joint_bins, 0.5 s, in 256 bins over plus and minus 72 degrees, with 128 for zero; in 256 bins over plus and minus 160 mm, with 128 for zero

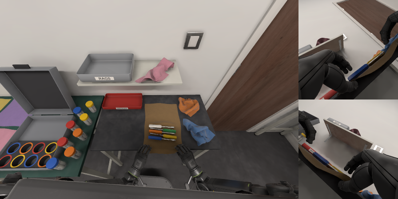R joints 12 46 -93 81 -116 -73 154, 313 -151 17, 73 47 -50, 42 27 87, 26, tips 13 18 105, 17 57 106, 4 57 105, -11 58 103, -23 60 92. L joints 3 28 -84 81 -111 -67 135, 302 17 16, 78 -38 -50, -45 22 -86, 26, tips 13 -20 104, 18 -58 105, 3 -59 105, -11 -57 103, -23 -62 92. Torso joints 843. Base. Camera 127 4 708, 63 4 -78, 6 -100 0

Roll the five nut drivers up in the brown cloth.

127 128 128 127 127 127 129 26 128 136 128 128 124 128 128 124 128 128 124 128 128 123 128 127 128 128 127 127 127 129 34 128 124 128 128 133 128 128 134 128 128 132 128 128 133 128 128 128 128 128
